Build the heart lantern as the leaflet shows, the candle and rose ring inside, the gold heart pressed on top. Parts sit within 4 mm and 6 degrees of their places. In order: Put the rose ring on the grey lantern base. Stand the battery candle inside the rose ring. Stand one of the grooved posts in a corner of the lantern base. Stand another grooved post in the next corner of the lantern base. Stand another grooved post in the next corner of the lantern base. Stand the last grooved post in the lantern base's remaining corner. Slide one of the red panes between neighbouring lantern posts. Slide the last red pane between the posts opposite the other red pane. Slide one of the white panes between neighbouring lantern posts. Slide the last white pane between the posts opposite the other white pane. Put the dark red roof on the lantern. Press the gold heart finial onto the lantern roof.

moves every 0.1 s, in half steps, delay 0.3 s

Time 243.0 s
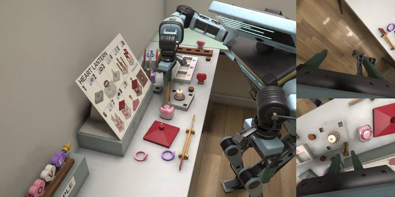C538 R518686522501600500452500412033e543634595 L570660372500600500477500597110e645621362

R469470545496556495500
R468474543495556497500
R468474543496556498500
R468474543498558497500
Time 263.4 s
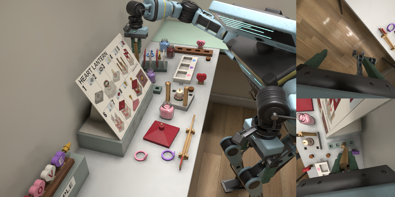C538 R483666559496599486402499521018e549632604 L570660372500600500477500597110e645621362

R598514460500442497500
R597520458499442498500
R599524457499442498500
R597522458499442498500
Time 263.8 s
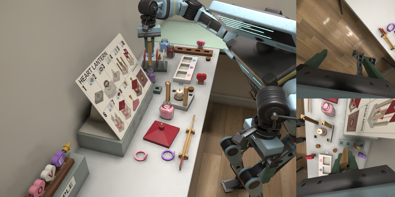C538 R500665552501599487401499488018e553632609 L570660372500600500477500597110e645621362

R597522458499440498500
R599522457499440498500e500500500
R597524458500442497500e496496495
R594528461500444497500e490498487
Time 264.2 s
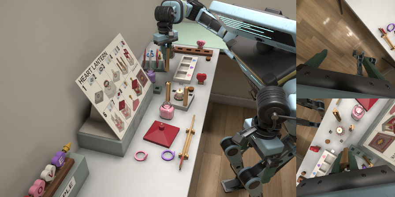C538 R521670543507599488415499447018e556634614 L570660372500600500477500597110e645621362

R579534465499452498500e488502489
R560542473499464498500
R538554483499478498500
R521564491499488498500
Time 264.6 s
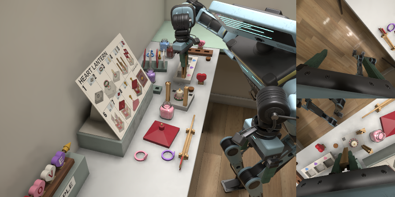C538 R544677534511599494448500414018e554634612 L570660372500600500477500597110e645621362

R510560497499494498500
R504550499
R500534500
R500520500
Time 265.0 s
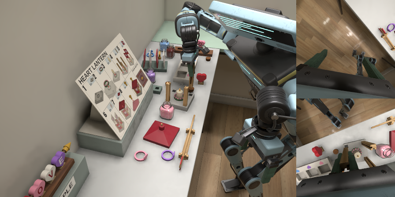C538 R550688532513599495459500409018e552637611 L570660372500600500477500597110e645621362

R500508500
hold
hold
hold
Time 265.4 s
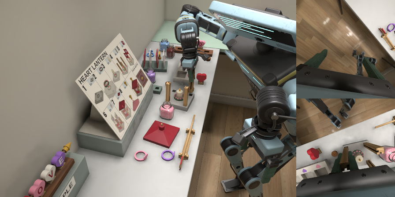C538 R550694531513599494459500409018e551641611 L570660372500600500477500597110e645621362

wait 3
R500506500
R500514500
R500516500
R497512500
R497508500
R500508500
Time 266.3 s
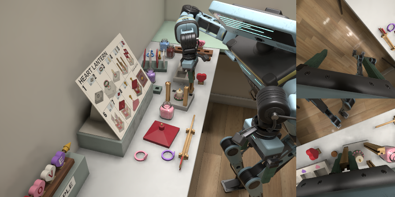C538 R550696532513599494459500409018e551642611 L570660372500600500477500597110e645621362

R500508500500498500500e500498500
R500508500500496500500e499496496
R500508500500500500500
R500508500500504500500
